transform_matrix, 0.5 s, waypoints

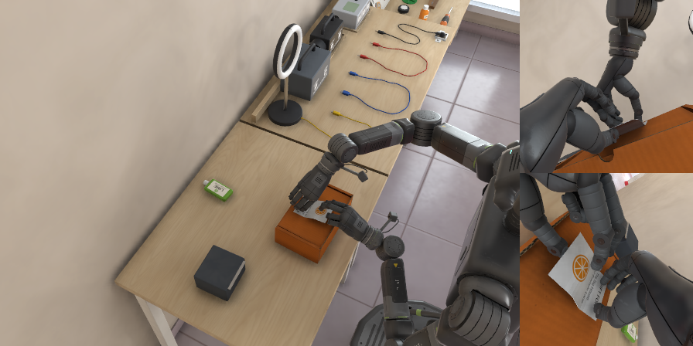R 548 -46 106, 38 4 -92, 4 100 6, 29, tips 14 25 124, 21 69 125, 4 69 125, -13 70 121, -27 72 109. L 471 -38 122, 93 -8 -36, -37 -8 -93, 22, tips 14 -27 124, 24 -63 126, 7 -63 125, -10 -41 62, -21 -40 56. Base. Camera 252 777 1347, 30 -55 -78, -88 -47 -1
right matrix: -0.924 0.037 0.381 0.548 0.057 0.998 0.041 -0.046 -0.378 0.059 -0.924 0.106; gripper: 0.029; thumb: 0.014 0.025 0.124; index: 0.021 0.069 0.125; middle: 0.004 0.069 0.125; ring: -0.013 0.070 0.121; little: -0.027 0.072 0.109
left matrix: -0.041 -0.368 0.929 0.471 -0.994 -0.082 -0.076 -0.038 0.104 -0.926 -0.363 0.122; gripper: 0.022; thumb: 0.014 -0.027 0.124; index: 0.024 -0.063 0.126; middle: 0.007 -0.063 0.125; ring: -0.010 -0.041 0.062; little: -0.021 -0.040 0.056
base: 0.000 0.000 0.000

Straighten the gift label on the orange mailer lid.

right matrix: -0.926 0.037 0.376 0.548 0.058 0.997 0.043 -0.047 -0.373 0.062 -0.926 0.102; gripper: 0.031; thumb: 0.019 0.023 0.125; little: -0.027 0.071 0.109
left matrix: -0.039 -0.369 0.928 0.464 -0.994 -0.081 -0.074 -0.038 0.103 -0.926 -0.364 0.123; gripper: 0.021; thumb: 0.016 -0.028 0.124; middle: 0.007 -0.064 0.125; ring: -0.010 -0.041 0.065; little: -0.021 -0.040 0.058
